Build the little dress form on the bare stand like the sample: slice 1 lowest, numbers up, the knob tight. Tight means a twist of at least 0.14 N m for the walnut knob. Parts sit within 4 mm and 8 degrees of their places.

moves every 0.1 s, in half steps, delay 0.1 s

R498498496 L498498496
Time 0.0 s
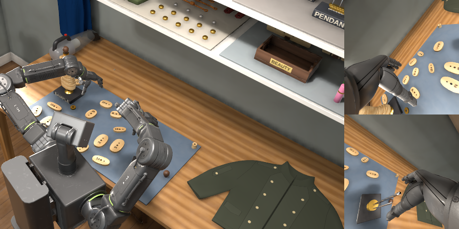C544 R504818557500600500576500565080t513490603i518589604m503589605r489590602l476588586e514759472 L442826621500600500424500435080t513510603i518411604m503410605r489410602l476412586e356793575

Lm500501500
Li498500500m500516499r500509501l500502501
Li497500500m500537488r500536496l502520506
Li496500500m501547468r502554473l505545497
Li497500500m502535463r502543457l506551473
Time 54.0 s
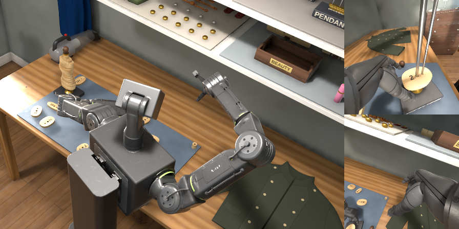C544 R561758552469591527565500576051t513496604i513583605m505537562r491533555l482532550e586719451 L507868569489584446402499518049t512503605i512418605m505463562r492466555l482467550e423811575

L475492612502452499500
L473496606503452501500
L472498599503450501500
L472500595503450501500
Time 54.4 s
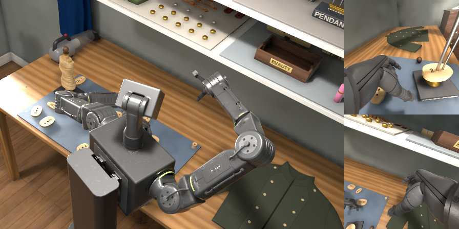C544 R561757552469591527565500576051t513496604i513583605m505537562r491533555l482532550e586719451 L504866587503584446400499494049t512503605i512418605m505463562r492466555l482467550e420807575

L473500592500450500500e486484496
L474500590500450500500
L473502588503450501500
L472502586503448501500
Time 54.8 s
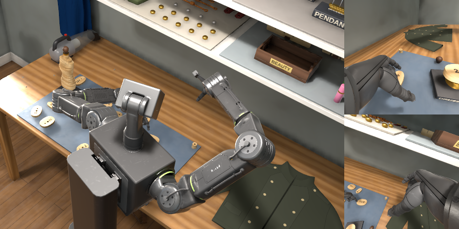C544 R561757552469591527565500576051t513496604i513583605m505537562r491533555l482532550e586719450 L501866602517584448405499468049t512503605i512418605m505463562r492466555l482467550e418804575

L472502586503448501500
L474502585503450501500
L475504587503450501500
L473504588503450501500
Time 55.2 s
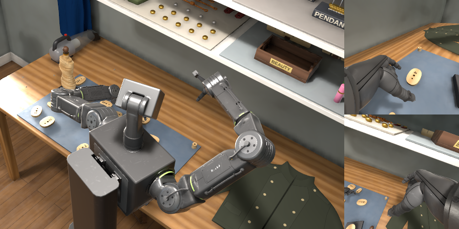C544 R561757552469591527565500576051t513496604i513583605m505537562r491533555l482532550e586719450 L497866616530584455417499444049t513503605i512418605m505463562r492466555l482467550e417803574

L474504590501450502500
L472502591501448502500e510494515
L472502595503450501500e516496516
L471502598503450501500e520498519
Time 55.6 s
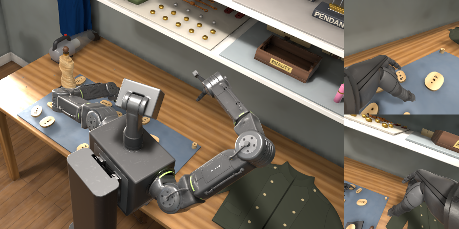C544 R561758552469591527565500576051t513496604i513583605m505537562r491533555l482532550e586719450 L494867631540585464435499424049t513503605i512418605m505463562r492466555l482467550e418803575

L470502596503454501500e527506520
L474502590503460501500e530512518
L478502576503466501500e530514518
L483502560501474502500e528512514
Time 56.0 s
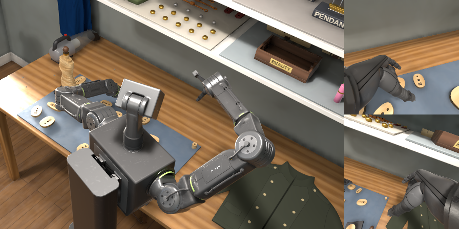C544 R561757552469591527565500576051t513496604i513583605m505537562r491533555l482532550e586719450 L490868646547585475455499411049t513503605i512418605m505463562r492466555l482467550e421804578

L489502542500482500500e524512510
L492500523
hold
hold
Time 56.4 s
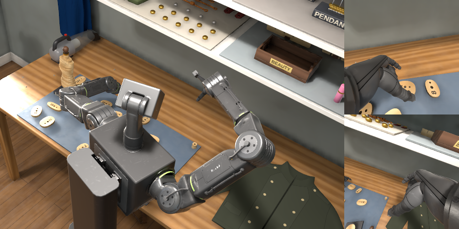C544 R561758552469591527565500576051t513496604i513583605m505537562r491533555l482532550e586719450 L488868655549585481465499406049t513503605i512418605m505463562r492466555l482467550e425806580

hold
hold
L501498497
B500494500
B500482500
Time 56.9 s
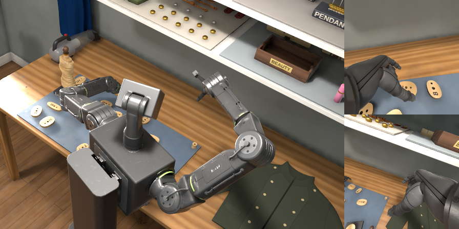C544 R561757552469591526565500576051t513496604i513583605m505537562r491533555l482532550e586719450 L487868655549585481466499406049t513503605i512418605m505463562r492466555l482467550e425806580

B501466500
B501453501
B502444501
B501440500
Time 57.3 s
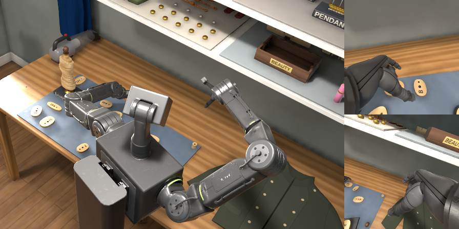C544 R571757541469591526565500576051t513496604i513583605m505537562r491533555l482532550e594720440 L497869644550585481466499406049t513503605i512418605m505463562r492466555l482467550e433805571

B501440500
B501446501
B501455501
B501468500
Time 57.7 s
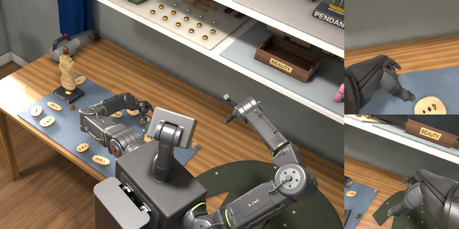C544 R587757522469591527565500576051t513496604i513583605m505537562r491533555l482532550e610719424 L513868626549585482466499406049t513503605i512418605m505463562r492466555l482467550e449806552

B501484500
hold
L494504506500500500500
hold
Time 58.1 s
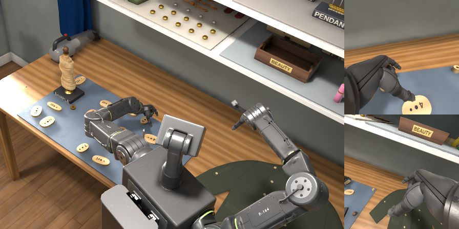C544 R592757518469591527565500576051t513496604i513583605m505537562r491533555l482532550e616719417 L517868621549585482466499406049t513503605i512418605m505463562r492466555l482467550e455806546

hold
hold
hold
hold
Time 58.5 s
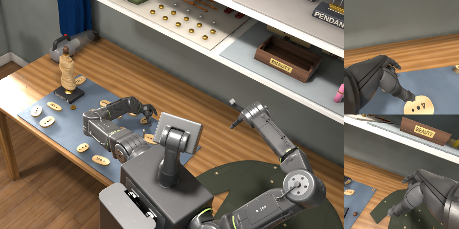C544 R591757519469591527565500576051t513496604i513583605m505537562r491533555l482532550e616719417 L517868622549585482466499406049t513503605i512418605m505463562r492466555l482467550e454806546

hold
hold
hold
L500496496
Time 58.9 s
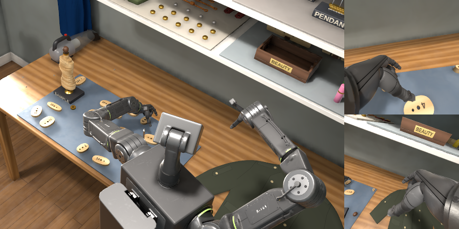C544 R591758519469591526565500576051t513496604i513583605m505537562r491533555l482532550e616719417 L517869622549585482466499406049t513503605i512418605m505463562r492466555l482467550e455806546

hold
hold
L489486497500496500500
L479474495500492500500
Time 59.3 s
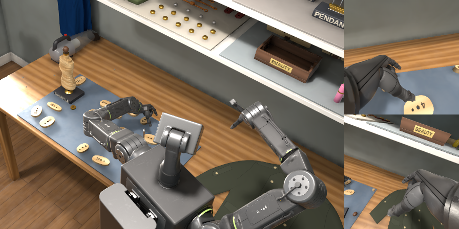C544 R591757519469591526565500576051t513496604i513583605m505537562r491533555l482532550e616719417 L517868622549585482466499406049t513503605i512418605m505463562r492466555l482467550e454806546

L462454493500486500500
L450440488500480500500
L449436487500478500500
L460442485500480500500e463410495
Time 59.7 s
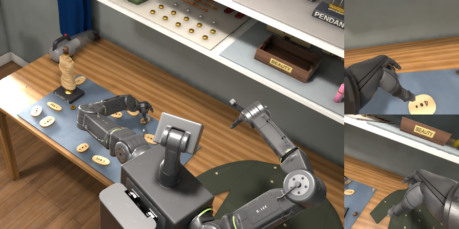C544 R591757519469591526565500576051t513496604i513583605m505537562r491533555l482532550e616719417 L510862622550585486475499403049t513503605i512418605m505463562r492466555l482467550e449797546

L472448486500482500500e469448485
L474450487500484500500e467486473
L466448489500482500500e460504460
L452436487500474500500e450532438
